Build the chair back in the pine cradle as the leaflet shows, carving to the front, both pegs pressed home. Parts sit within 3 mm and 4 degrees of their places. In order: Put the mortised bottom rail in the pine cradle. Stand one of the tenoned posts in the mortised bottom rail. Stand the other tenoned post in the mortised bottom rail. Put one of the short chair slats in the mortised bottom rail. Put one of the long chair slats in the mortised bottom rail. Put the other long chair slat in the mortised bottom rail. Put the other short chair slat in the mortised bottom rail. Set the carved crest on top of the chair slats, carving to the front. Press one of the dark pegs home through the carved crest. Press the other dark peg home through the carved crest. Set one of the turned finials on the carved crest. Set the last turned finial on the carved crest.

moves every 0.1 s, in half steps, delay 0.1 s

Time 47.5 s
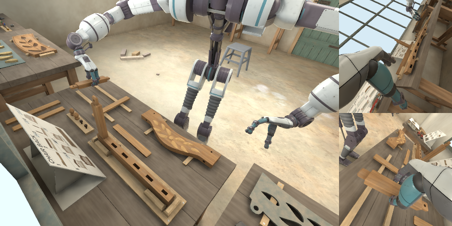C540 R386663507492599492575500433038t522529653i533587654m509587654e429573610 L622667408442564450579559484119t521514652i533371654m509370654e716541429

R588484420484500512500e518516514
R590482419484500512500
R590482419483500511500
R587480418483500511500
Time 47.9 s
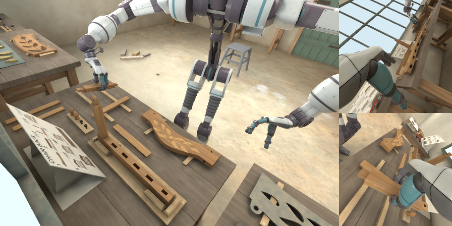C540 R403660490483597482575501433038t522529653i533587654m509587654e432575613 L622667408442564450579559484119t521514652i533371654m509370654e716541429

R587484418484500512500e492502488
R586482416484498512500e482496482
R588482415484498512500
R586484416482500513500
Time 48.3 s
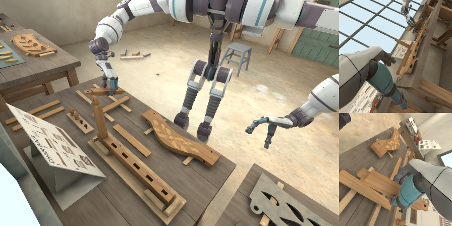C540 R420656473475593473575501433038t522529653i533587654m509587654e430575610 L622667408442564450579559484119t521514652i533371654m509370654e716541429

R586482416482500513500e485528465
R584484417482498513500e505570464
R583486415482498513500e526608461 L500500500
R581488414480500514500e543632455
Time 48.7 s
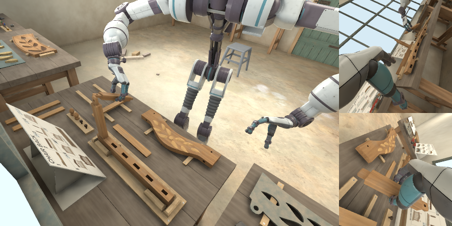C540 R436652456466587463574501433038t522529653i533587654m509587654e427581603 L622667408442564450579559484119t521514652i533371654m509370654e716541429

R579488411480500514500e553640445
R578488409481500516500e562638435
R577486407481498516500e566632426
R576488405481498516500
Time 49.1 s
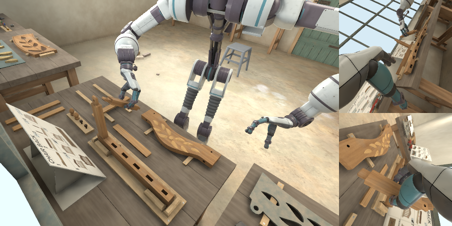C540 R452649438457577453574500433038t522529653i533587654m509587654e437608593 L622667408442564450579559484119t521514652i533371654m509370654e716541429

R574494404481500516500
R571490403479500517500
R571492403480500519500
R567492401480500519500e588584411
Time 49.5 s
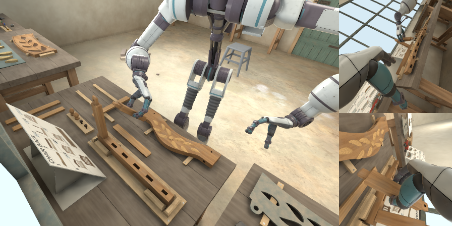C540 R466647418449565443574500433038t522529653i533587654m509587654e451631576 L622667408442564450579559484119t521514652i533371654m509370654e716541429

R567492399480500519500e591576412
R567492399478498519500e587564413
R567494399480498519500
R565492400480498519500
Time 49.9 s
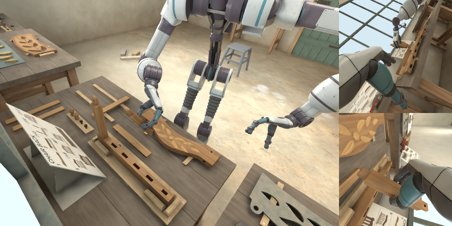C540 R479644398442550435574500433038t522529653i533587654m509587654e469647558 L622668408442564450579559484119t521514652i533371654m509370654e716541429

R565490400480500519500
R567492401480500519500i498479494m499482494
R572490401478498519500
R574488404478498519500e561514424
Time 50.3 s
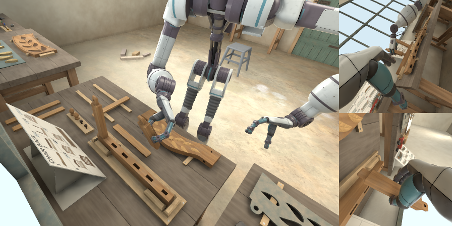C540 R491641378436533430574500433038t522529653i533587654m509587654e485655541 L622667408442564450579559484119t521514652i533371654m509370654e716541429

R577488407479498517500e561508424
R575486408479498517500
R574488409482498518500
R558494414484498517500
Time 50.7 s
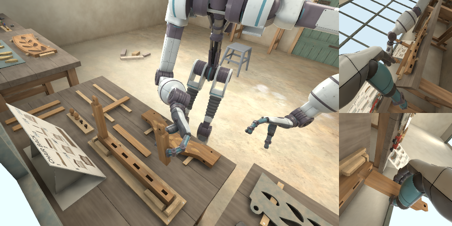C540 R506637359434515427574499433038t522529653i533587654m509587654e500657526 L622667408442564450579559484119t521514652i533371654m509370654e716541429

R536502418488500512500
R507514428491500509500
R487520435
R476524451e473490462
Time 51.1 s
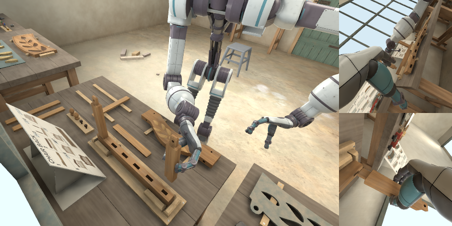C540 R512636343432503426574499432038t522529653i533587654m509587654e514656513 L622667408442564450579559484119t521514652i533371654m509370654e716541429

R477518467e460490473
R485510483500498500500e466494485
R492504493
hold
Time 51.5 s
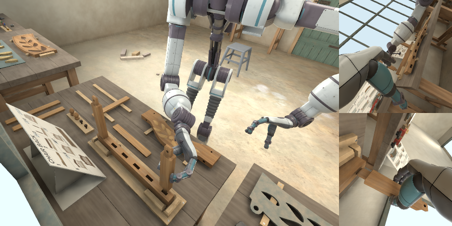C540 R508639337433503426574499433038t522529653i533587654m509587654e509655507 L622667408442564450579559484119t521514652i533371654m509370654e716541429

hold
hold
R500504496499498503500
R502506490497498504500
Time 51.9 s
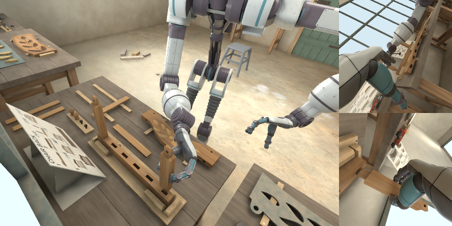C540 R508639337433503426574499433038t522529653i533587654m509587654e508655506 L622667408442564450579559484119t521514652i533371654m509370654e716541429

R500510491497498504500
R502512495
R500516500
R501518502e504500503
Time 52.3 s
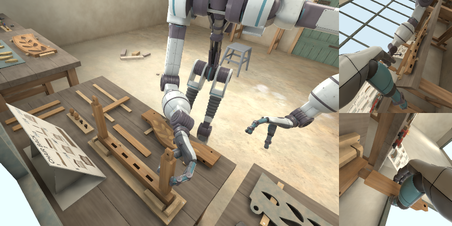C540 R508641335434501425575500434038t522529653i533587654m509587654e509655506 L622667408442564450579559484119t521514652i533371654m509370654e716541429

R499524503e497500504
R500526500e502502504
R500526500e505502502
R500520500e503502501
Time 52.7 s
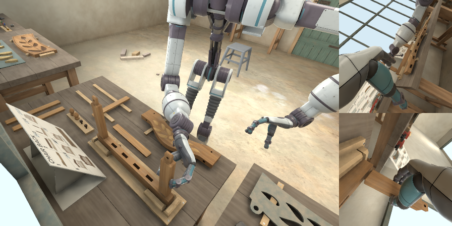C540 R508646335434500425575500434038t522529653i533587654m509587654e510655507 L622668408442564450579559484119t521514652i533371654m509370654e716541429

Re498500501
hold
hold
hold
Rt501520495i499489497m500491497
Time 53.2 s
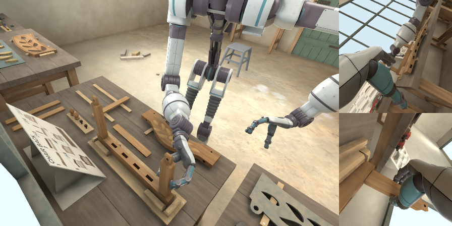C540 R508647335434500425575499434038t521529653i533587654m508587654e511655507 L622667408442564450579559484119t521514652i533371654m509370654e716541429

R502502499t501500500i500500501m500499500
Rt500499500i500501500m500501500
hold
R500500500t500501500i500501500m500501500
R502498504t501500500i500501500m500501500
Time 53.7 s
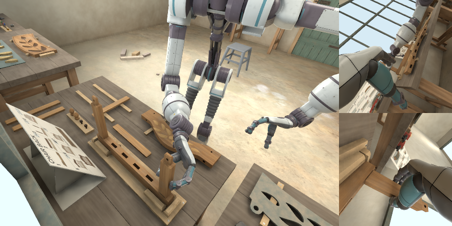C540 R508648335434500425575500434042t521526653i533588655m508589654e510655507 L622667408442564450579559484119t521514652i533371654m509370654e716541429

R511494514t501496500i500505500m500505500
R522490532t501497500i500503500m500503500
R520490559505500497500t500495500i500505500m500505500
R503492585510500493500i500504500m500504500
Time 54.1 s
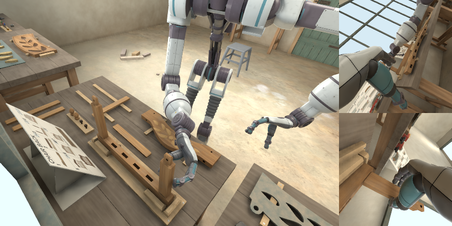C540 R511646339434501425575500434049t522523653i533592655m509592655e511656509 L622667408442564450579559484119t521514652i533371654m509370654e716541429

R464500591517500485500i500503500m500502500
R430508585521500479500
R410512581526500476500
R414514584528500475500
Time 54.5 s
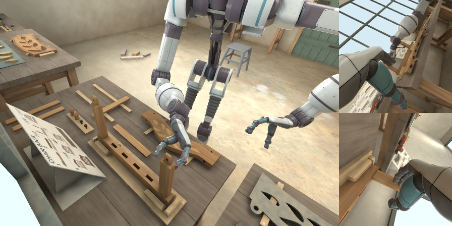C540 R503648357435517426575500434054t521521653i533595655m509595655e494656522 L622667408442564450579559484119t521514652i533371654m509370654e716541429

R419508590528500475500
R426508596528500475500
R433504599529500477500
R433504601529500477500
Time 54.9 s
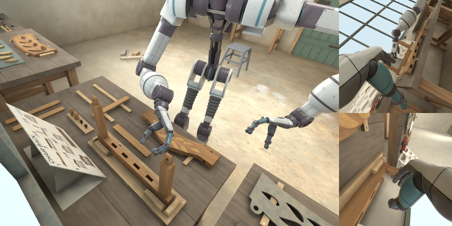C540 R488651376440541431576500435054t521521653i533595655m509595655e468648534 L622667408442564450579559484119t521514652i533371654m509370654e716541429

R436502602528500475500
R436502602530500474500
R436500602530500474500
R433500601528500475500
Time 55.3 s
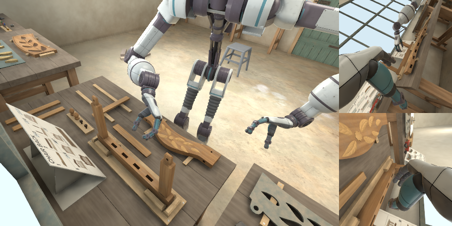C540 R476653397449563441576501435054t521521653i533595655m509595655e448636549 L622667408442564450579559484119t521514652i533371654m509370654e716541429

R433504599528500475500
R430504598529500477500
R429506597527500478500e429390570
R425508594526500476500
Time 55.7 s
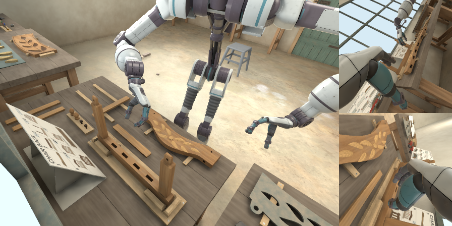C540 R463655417461580454577501436054t521521653i533595655m509595655e430616563 L622667408442564450579559484119t521514652i533371654m509370654e716541429

R425512594526502476500
R422512591525502479500
R422516591525500479500
R422518591525500479500
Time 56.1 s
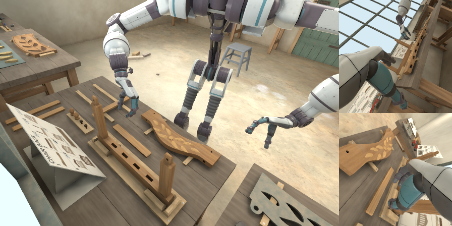C540 R449658437473591469577501436054t521521653i533595655m509595655e418593576 L622667408442564450579559484119t521514652i533371654m509370654e716541429

R423520593524500480500
R425518592524500480500
R424510595524500480500
R425504594524500480500
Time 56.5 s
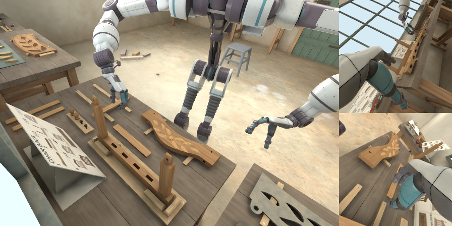C540 R435662456487598483577500437054t521521653i533595655m509595655e413573584 L622667408442564450579559484119t521514652i533371654m509370654e716541429

R428504590523500482500
R434510583519500484500
R450530562514500489500
R467548538510502493500
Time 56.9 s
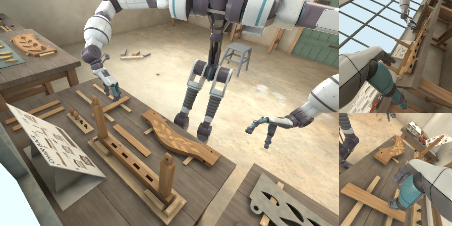C540 R423664475498600497578499437054t521521653i533595655m509595655e412559589 L622667408442564450579559484119t521514652i533371654m509370654e716541429

R487548515
R494534505
R498516501
hold
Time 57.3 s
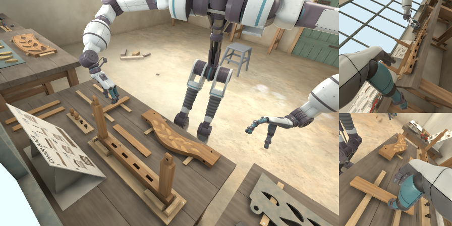C540 R420672478501600500577499436055t521520653i533595655m509595655e413564589 L622667408442564450579559484119t521514652i533371654m509370654e716541429

hold
R500500500
hold
R501508502
R500522504
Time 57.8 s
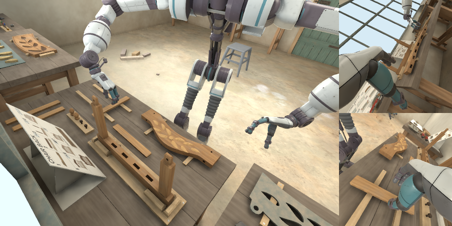C540 R420672478500600500577500436055t521520653i533595655m509595655e413564588 L622667408442564450579559484119t521514652i533371654m509370654e716541429

R501536506
R500544509
R501544506
R500540504
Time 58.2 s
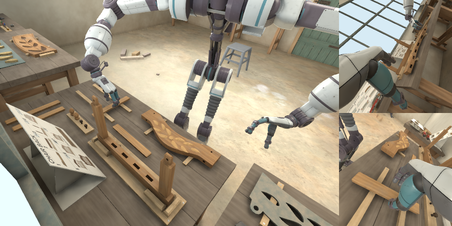C540 R420680479501600500577500436055t521520653i533595655m509595655e414568588 L622667408442564450579559484119t521514652i533371654m509370654e716541429

R500532500
R500526500
R500516500
hold
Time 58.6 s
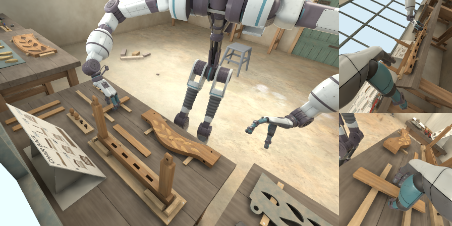C540 R420686479501600500577499436055t521520653i533595655m509595655e415574588 L622667408442564450579559484119t521514652i533371654m509370654e716541429

R500502500
Rt500503500i501498500m501498500
Rt500506500i501495500m501495500
Ri500495500
Rt500505500i500494500m500495500
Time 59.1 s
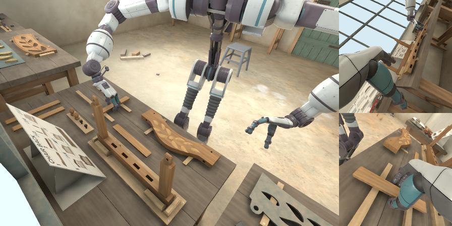C540 R420686479500600500577500436048t521524653i534592655m509592655e415575588 L622667408442564450579559484119t521514652i533371654m509370654e716541429

Rt500504500i500494500m500495500
Rt500504500i500494500m500495500
Rt500504500i500494500m500495500
Rt500504500i500494500m500495500
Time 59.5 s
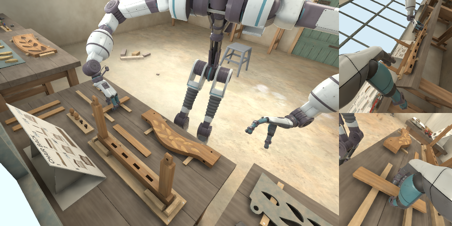C540 R420686479500600500577500436036t522529653i534585655m509586655e415575588 L622667408442564450579559484119t521514652i533371654m509370654e716541429

Rt500501500i500494500m500495500
Rt500504499i499497499m500498499
Rt501514497i499494498m499495498
Rt502524494i499491497m499492496
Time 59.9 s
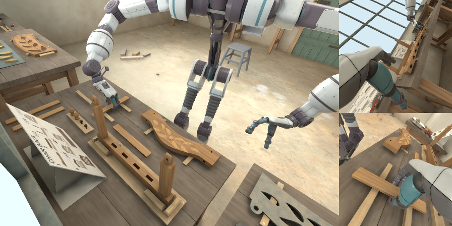C540 R420686479500600500577500436033t521529653i534582655m509583655e415575588 L622667408442564450579559484119t521514652i533371654m509370654e716541429

R500498500t502526493i499489497m499490496
R500486500t502525493i498487496m499488496
R500472500
R500454500
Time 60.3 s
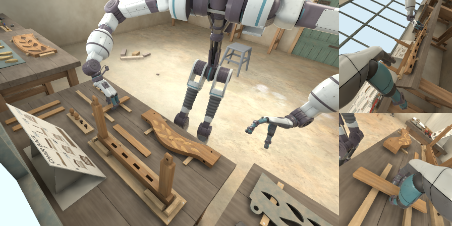C540 R420685479500600500577500436030t521532653i533582655m509583654e415574588 L622667408442564450579559484119t521514652i533371654m509370654e716541429

R500444500
R499448498
R500466500
R502484499
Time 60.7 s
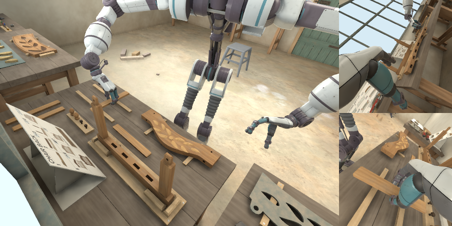C540 R420675479500600500577500436030t521531653i533582654m508582654e413566589 L622667408442564450579559484119t521514652i533371654m509370654e716541429

hold
R500500500
hold
hold
R501482497499498503500
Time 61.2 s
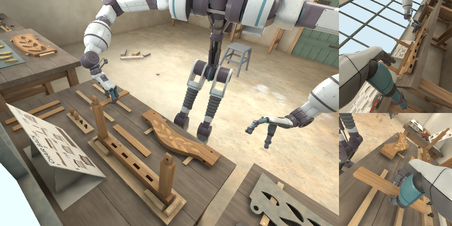C540 R420674479500600500577500436030t521531653i533582654m508582654e413564589 L622667408442564450579559484119t521514652i533371654m509370654e716541429

R503468492498498505500
R508466476494498516500
R521478461490496525500
R528478448485494534500
